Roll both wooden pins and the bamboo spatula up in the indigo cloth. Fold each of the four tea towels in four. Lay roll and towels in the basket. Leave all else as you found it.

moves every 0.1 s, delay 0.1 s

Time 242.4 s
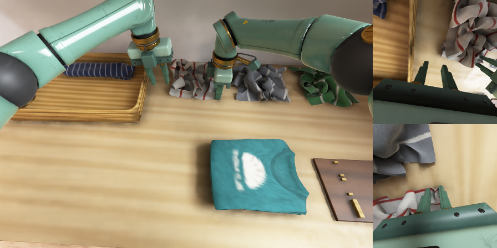C555 R527614359500600501491501400020e563538299 L482597358514599499599486494032e425550305 E503554

R500504499499500500500
hold
R500503498499500500496
hold
hold
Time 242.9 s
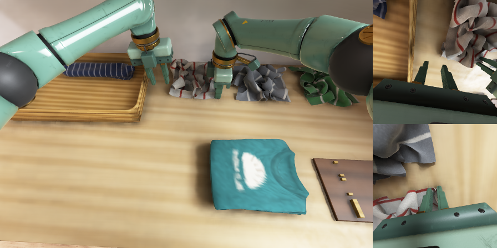C555 R527614359500600500491500400012e563538299 L482597358514599499599486494032e425550305 E503554

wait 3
R500504499
hold
R500503498
hold
hold
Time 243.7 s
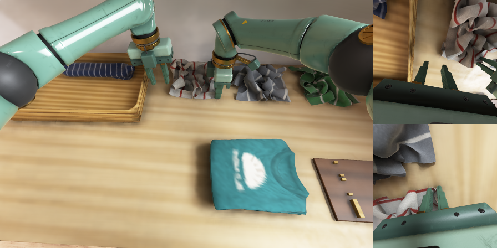C555 R527614359500600500491500400012e563538299 L482597358514599499599486494032e425550305 E503554

R500504498
hold
R500503498
hold
hold
hold
hold
R500504498
hold
R500503498
hold
hold
hold
hold
R500504498
hold
R500503498
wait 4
R500504498
hold
hold
R500503498
hold
hold
hold
R500504498
hold
hold
R500503498
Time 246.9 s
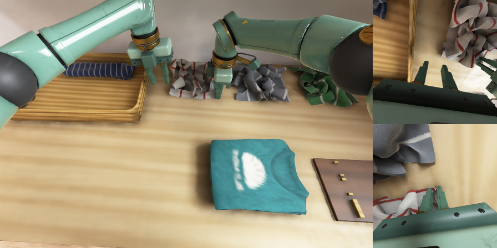C555 R527614359500600500491500400012e563538299 L482597358514599499599486494032e425550305 E503554

hold
hold
R500504498
hold
R500503498
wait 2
R500504498500500500494
R500504498500500500494
hold
R501503499
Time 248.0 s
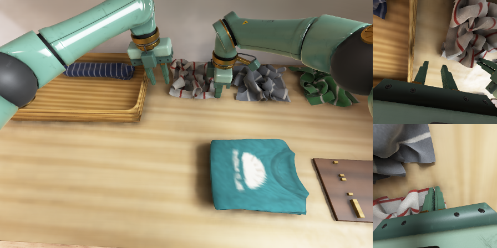C555 R527614359500600501490501400004e563538299 L482597358514599499599486494032e425550305 E503554

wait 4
R500504498
hold
hold
R501503499
hold
hold
R500504498499500499495
hold
hold
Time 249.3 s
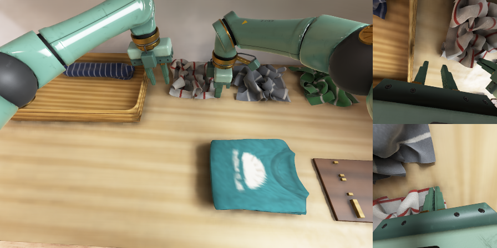C555 R527614359500600500490500400002e563538299 L482597358514599499599486494032e425550305 E503554

hold
hold
R501503498
hold
hold
R500504499
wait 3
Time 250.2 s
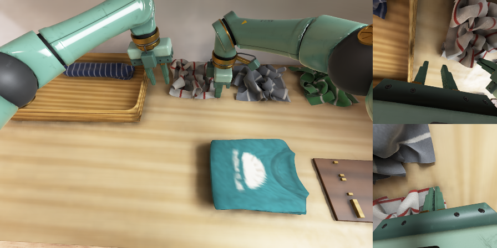C555 R527614359500600500490500400002e562538300 L482597358514599499599486494032e425550305 E503554

R506497497500500503500 L501501500
R511492496500500505500 L503502501500500502497
R513489497500501506500 L505502501
R511490497500501506500 L505502500500500502500
R509492497500500505500 L504504500500500503500
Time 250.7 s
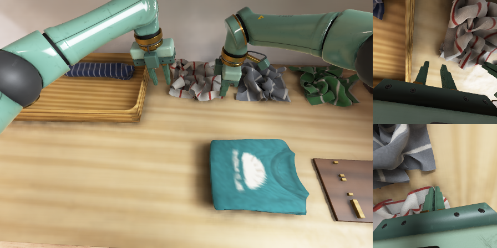C555 R531611358493600501490500401002e570535299 L483598358512599499599488494029e427550306 E503554

R508494497500500504500 L505506500501500503500
R508495498500500504500 L507507500501500503500
R507496498500500504500 L507508500500500503500
R506498498500500504500 L509509500500500503500
R505499499500500504500 L508510500500500503500
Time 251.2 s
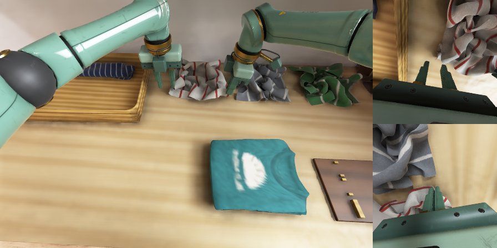C555 R536608357485599501490499401002e579534297 L487602359506600499600494494029e432550306 E503554

L505506500
R500499499 L502501500
hold
hold
L503505501501500501500
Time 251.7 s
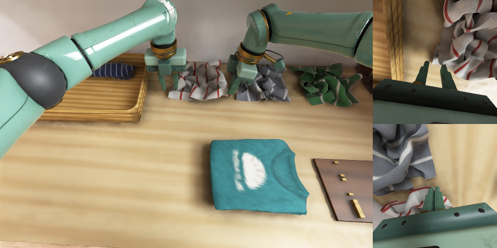C555 R537608357483598501490499401002e582534296 L489604359504600500600496494029e437551306 E503554

L505511501501500502504
L505512501500500502500
L504510501500501502500
L502510500
L501509500
